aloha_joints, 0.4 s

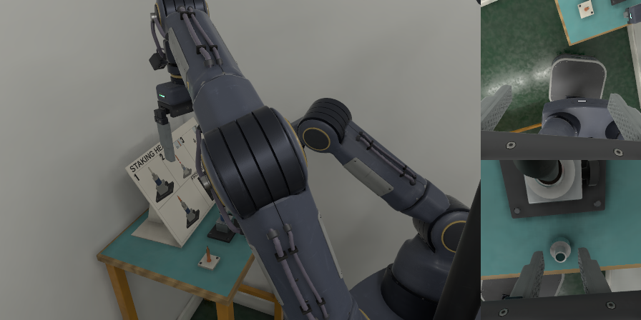R joints -38 64 -41 78 21 53 -22, 550 -68 43, 0 -1 -100, 41 -91 0, 38. L joints -23 15 6 61 -21 112 22, 410 177 464, 0 0 -100, 0 -100 0, 110. Torso joints 480. Base. Camera -82 493 736, 67 -57 -47, -67 -74 -5
[-0.394, 0.257, 0.099, 1.071, -0.360, 1.963, 0.378, 1.00, -0.671, 1.123, -0.719, 1.354, 0.370, 0.931, -0.390, 0.35, 0.480, 0.000, 0.000, 0.000]

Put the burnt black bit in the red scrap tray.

[-0.394, 0.259, 0.099, 1.065, -0.361, 1.966, 0.377, 1.00, -0.701, 1.063, -0.764, 1.210, 0.337, 1.136, -0.347, 0.29, 0.479, 0.000, 0.000, 0.000]
